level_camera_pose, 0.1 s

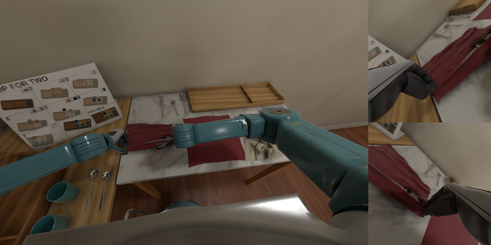R -29 519 300, 0 100 0, -13 0 99, 0, tips 15 43 126, 22 52 126, 6 50 127. L -275 519 266, 0 100 1, 13 1 -99, 0, tips 15 -43 123, 22 -52 125, 5 -51 124. Base. Camera 1401, 0 79 61, 100 0 0
R493630325500600500487500599000t500500500i500500500m500500500 L431630317500600501513501401000t500500500i500500500m500500500 B500500500

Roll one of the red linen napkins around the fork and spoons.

Rt505539480i496473486m499486492 Lt505472485i498521489m500509496
